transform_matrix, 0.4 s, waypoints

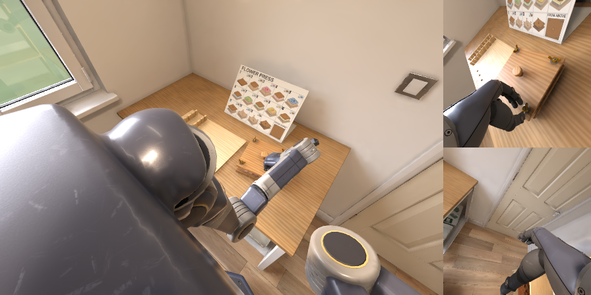R 421 -257 1134, 0 0 -100, 100 0 0, 96, tips 15 -12 123, 21 106 124, 4 106 125, -13 107 122, -28 104 102. L 500 305 907, 1 -20 -98, 8 -98 20, 16, tips 15 -31 124, 24 -62 126, 7 -62 125, -10 -40 66, -22 -40 59. Base. Head 58 50. Camera 75 66 1587, 34 54 -77, 85 -53 0
right matrix: 0.000 1.000 -0.003 0.421 1.000 0.000 -0.001 -0.257 -0.001 -0.003 -1.000 1.134; gripper: 0.096; thumb: 0.015 -0.012 0.123; index: 0.021 0.106 0.124; middle: 0.004 0.106 0.125; ring: -0.013 0.107 0.122; little: -0.028 0.104 0.102
left matrix: 0.997 0.080 0.014 0.500 0.081 -0.977 -0.198 0.305 -0.002 0.199 -0.980 0.907; gripper: 0.016; thumb: 0.015 -0.031 0.124; index: 0.024 -0.062 0.126; middle: 0.007 -0.062 0.125; ring: -0.010 -0.040 0.066; little: -0.022 -0.040 0.059
base: 0.000 0.000 0.000
head: 1.010 0.873

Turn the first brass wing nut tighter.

right matrix: 0.000 1.000 -0.001 0.421 1.000 0.000 -0.001 -0.257 -0.001 -0.001 -1.000 1.134
left matrix: 0.993 -0.115 -0.027 0.499 -0.118 -0.973 -0.198 0.305 -0.003 0.200 -0.980 0.886; gripper: 0.011; thumb: 0.015 -0.036 0.123; index: 0.024 -0.059 0.125; middle: 0.007 -0.060 0.124; ring: -0.010 -0.040 0.065
